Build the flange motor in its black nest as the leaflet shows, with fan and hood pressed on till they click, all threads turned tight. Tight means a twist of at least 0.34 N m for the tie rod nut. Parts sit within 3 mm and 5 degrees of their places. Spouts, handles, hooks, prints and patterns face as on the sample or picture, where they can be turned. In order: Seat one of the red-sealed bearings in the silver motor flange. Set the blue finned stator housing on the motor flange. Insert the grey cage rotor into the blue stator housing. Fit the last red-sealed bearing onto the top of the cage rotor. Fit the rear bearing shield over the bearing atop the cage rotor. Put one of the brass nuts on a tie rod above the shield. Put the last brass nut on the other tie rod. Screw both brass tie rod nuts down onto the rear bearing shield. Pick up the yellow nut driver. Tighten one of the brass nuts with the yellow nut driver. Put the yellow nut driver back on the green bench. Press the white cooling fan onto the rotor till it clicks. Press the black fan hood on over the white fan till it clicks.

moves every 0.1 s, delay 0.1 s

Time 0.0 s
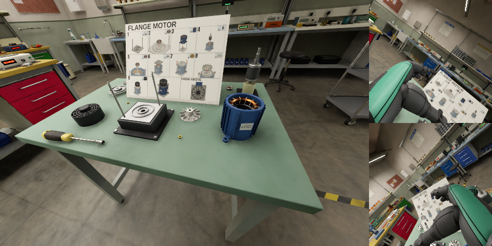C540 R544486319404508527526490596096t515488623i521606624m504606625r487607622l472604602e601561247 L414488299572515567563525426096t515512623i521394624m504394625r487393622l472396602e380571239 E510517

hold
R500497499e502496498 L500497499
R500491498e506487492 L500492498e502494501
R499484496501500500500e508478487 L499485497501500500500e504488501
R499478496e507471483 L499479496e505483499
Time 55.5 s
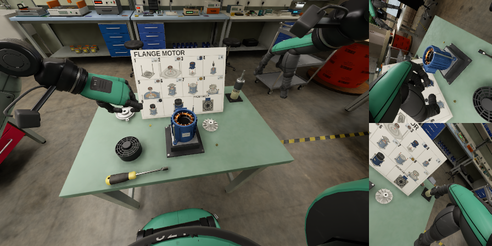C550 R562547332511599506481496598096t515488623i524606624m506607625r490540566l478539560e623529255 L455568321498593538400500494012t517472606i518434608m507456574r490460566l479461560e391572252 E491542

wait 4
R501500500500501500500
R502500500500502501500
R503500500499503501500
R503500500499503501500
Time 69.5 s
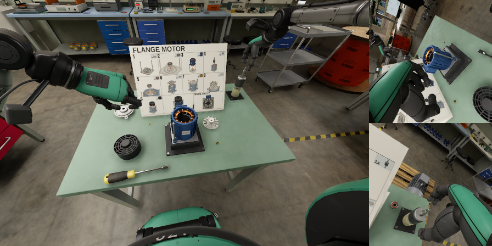C551 R578567406498600500506500600062t515508625i524585625m506586625r490540566l478539560e583509299 L455566320498593538400500494012t517472606i518434608m507456574r490460566l479461560e390570253 E491542

R507500511501504500500
R504500506
R501500502500501500500
R500499500
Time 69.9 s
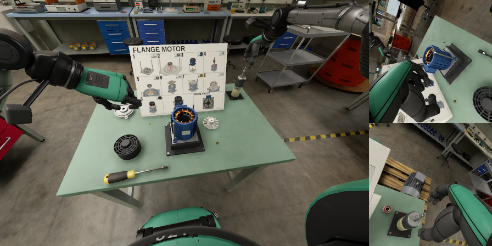C551 R580568410498600501511499599062t515508625i524585625m506586625r490540566l478539560e580512301 L455566320498593538400500494012t517472606i518434608m507456574r490460566l479461560e390570253 E491542

hold
R501501499
R501508500
R500514500
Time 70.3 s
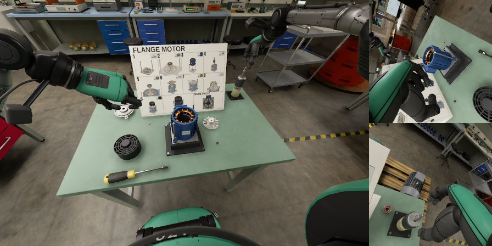C551 R580568410498600501511499599062t515508625i524585625m506586625r490540566l478539560e580513301 L455566320498593538400500494012t517472606i518434608m507456574r490460566l479461560e390570253 E491542

R499520500
R500521500
R500519500
R500516500
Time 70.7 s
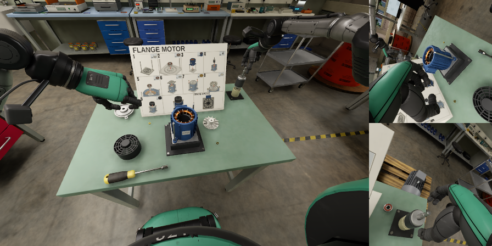C551 R580575410498600501511499599062t515508625i524585625m506586625r490540566l478539560e580515302 L455566320498593538400500494012t517472606i518434608m507456574r490460566l479461560e390570253 E491542

R500515500
R500515500
R500515500
R500514500
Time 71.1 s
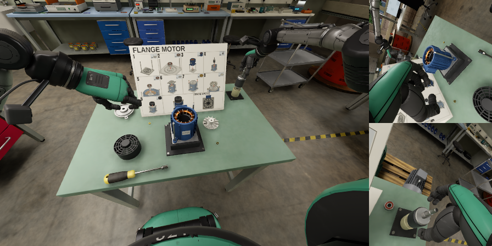C551 R580583410498600501511499599062t515508625i524585625m506586625r490540566l478539560e580519303 L455566320498593538400500494012t517472606i518434608m507456574r490460566l479461560e390570253 E491542

R499513500
R499510500
R500505499
hold
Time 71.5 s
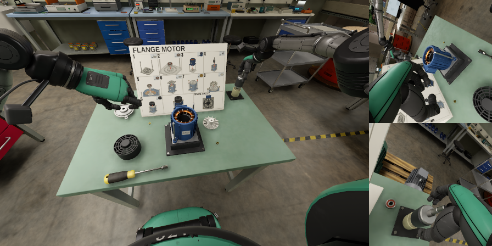C551 R580588410498600501511499599062t515508625i524585625m506586625r490540566l478539560e580521303 L455566320498593538400500494012t517472606i518434608m507456574r490460566l479461560e390570253 E491542

hold
R500500500t500503500i500496500m500496500
Rt500504500i500495500m500495500
Rt500504500i500495500m500495500
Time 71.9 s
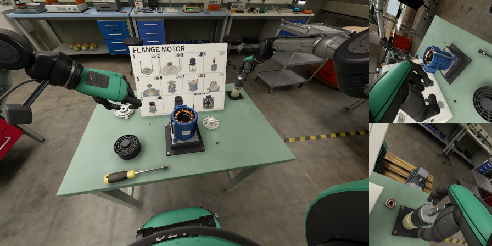C551 R580589410498600501511499599057t515510625i524582625m506583626r490540566l478539560e580521303 L455566320498593538400500494012t517472606i518434608m507456574r490460566l479461560e390570253 E491542

Rt500504500i500495500m500495500
Rt500504500i500495500m500495500
Ri500495500m500495500
Rt500504500i500495500m500495500
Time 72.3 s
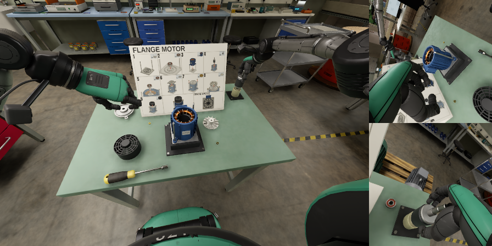C551 R580588410498600501511499599047t515515625i524576625m506577626r490540566l478539560e580521303 L455566320498593538400500494012t517472606i518434608m507456574r490460566l479461560e390570253 E491542

Rt500504500i500495500m500495500
Rt500504500i500501500m500495500
Rt500503499i500498499m500498499
Rt501520496i499490498m500491497r500500498l501501498
Rt503535490i498482496m499484494r500500497
Rt504542485i498479495m499480492l501501497
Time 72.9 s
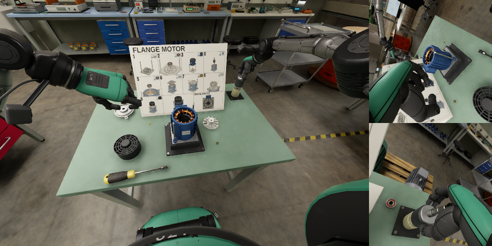C551 R580589410498600501511499599040t515518624i524573625m506573625r490540564l479539558e580521303 L455566320498593538400500494012t517472606i518434608m507456574r490460566l479461560e390570253 E491542

Rr500500497
Rt505542484i498478494m500478492r500500497l501500498
Ri497478494l500500498
Rr500500497l500500498
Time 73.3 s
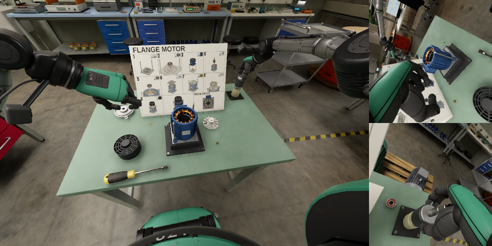C551 R580589410498600501511499599038t515520624i525573625m506573625r490540561l479540556e580521303 L455566320498593538400500494012t517472606i518434608m507456574r490460566l479461560e390570253 E491542

R500497500
R500491500r500501497l500501498
R500483500
R500473500
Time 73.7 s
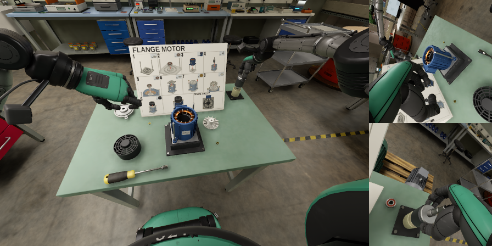C551 R580587410498600501511500599035t515521624i524571625m506572625r490540559l478540553e580521303 L455566319498593538400500494012t517472606i518434608m507456574r490460566l479461560e390570252 E491542

R498470498t504538485m500479491r500501498l500501498
R496463494501498500500
R492468487500496500500
R486475474500491500500t505538484i497478493m499476490r500501499e519470482
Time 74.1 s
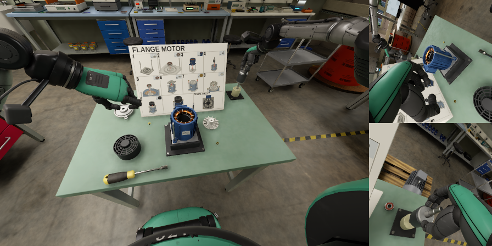C551 R579574408498600501508499600000t518546617i523560622m506557620r490541557l478542551e583513300 L455566320498593538400500494012t517472606i518434608m507456574r490460566l479461560e390570253 E491542

R479486463499487500500t501515494i498483494m499489497e525468474
R473490456499484500500t501510497i498485496m500492499r500502499e528472469
R473489454499483500500t501511495i498485495e528480469
R480492466499487500500t497483509i500504502m501509507r500498510l501497508e520489477
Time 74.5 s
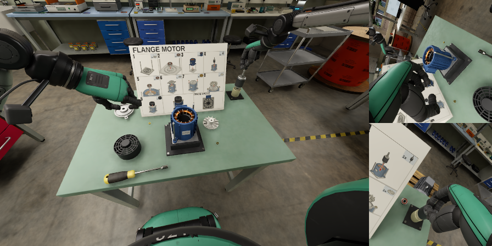C551 R569568392499600501487498599000t518552616i523557624m506548619r490543556l478542551e594501287 L455566320498593538400500494012t517472606i518434608m507456574r490460566l479461560e390570253 E491542

R491496484t497486509i500500502m501506507e508496491
Rt497488508m500504506
Rt498498503i500497501m500498502
Rt500504500i500495500m500496500
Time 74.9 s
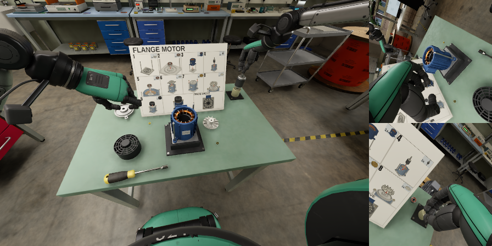C551 R567567388499600501482499598001t515539625i523557626m506553626r490540566l479539559e596499285 L455566319498593538400500494012t517472606i518434608m507456574r490460566l479461560e390570252 E491542

Ri500494500
R500499500
R503499504500502500500t500495501i501504501m500506501
R506500510500504500500t500480501i502519501m500516500
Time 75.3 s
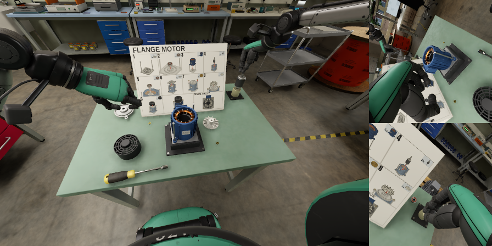C551 R567567388498600501482499598000t515541625i524552626m507551626r490540566l479539559e596500285 L455566320498593538400500494012t517472606i518434608m507456574r490460566l479461560e390570253 E491542

R508501513500505500500t500469500i502531500m500527500
R509501515500505500500t500472499i500524499m500528499
R510500515500506500500i498517498
R510500515500506500500
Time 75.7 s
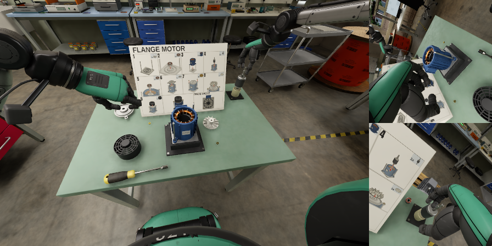C551 R571567395498600500491500600057t515510625i525582626m507582626r490540566l479539559e592502289 L455566319498593538400500494012t517472606i518434608m507456574r490460566l479461560e390570253 E491542

R509499516501506500500
R509500516501506500500i500501500
R510500515500506500500
R510500515500506500500
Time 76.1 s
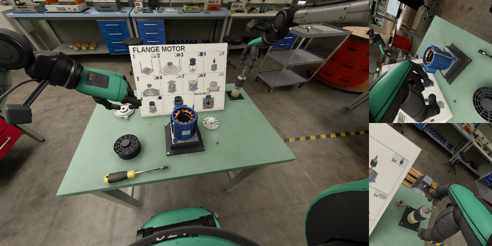C551 R575567401498600501500499600062t515508625i524585625m507585625r490540566l479539559e588505294 L455566319498593538400500494012t517472606i518434608m507456574r490460566l479461560e390570253 E491542

R510500516500506500500
R510500516500506499500
R508500515501505499500
R507500512501505500500
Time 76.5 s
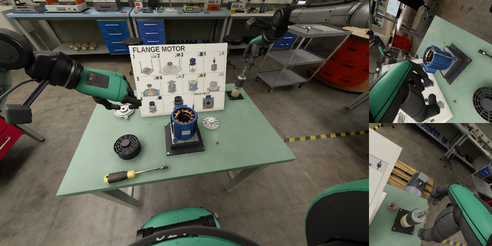C551 R579568408498600501508500600062t515508625i524585625m507585625r490540566l479539559e582510299 L455566319498593538400500494012t517472606i518434608m507456574r490460566l479461560e390570253 E491542

R505499507
R502499503
hold
hold
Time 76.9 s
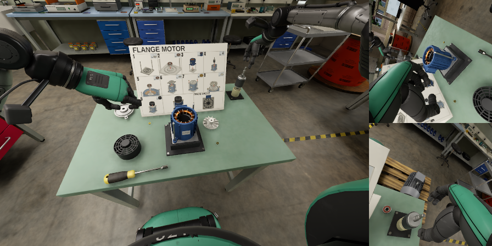C551 R580568410498600501511499599062t515508625i524585625m507585625r490540566l479539559e580512301 L455566320498593538400500494012t517472606i518434608m507456574r490460566l479461560e390570253 E491542

R501506500
R501513500
R500519500
R500521500
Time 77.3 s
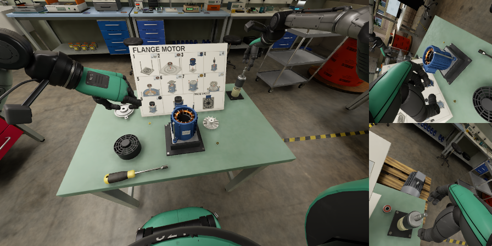C551 R580572410498600501511499599062t515508625i524585625m507585625r490540566l479539559e581514301 L455566320498593538400500494012t517472606i518434608m507456574r490460566l479461560e390570253 E491542

R500520499
R500517500
R500515500
R500514500
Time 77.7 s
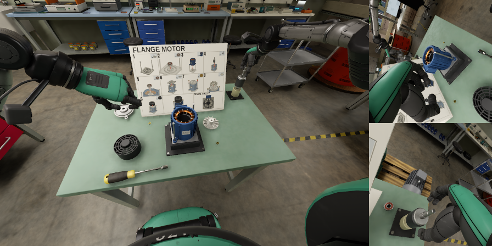C551 R580580410498600501511499599062t515508625i524585625m507585625r490540566l479539559e581517302 L455566320498593538400500494012t517472606i518434608m507456574r490460566l479461560e390570253 E491542

R500515499
R500515499
R500513500
R500511500
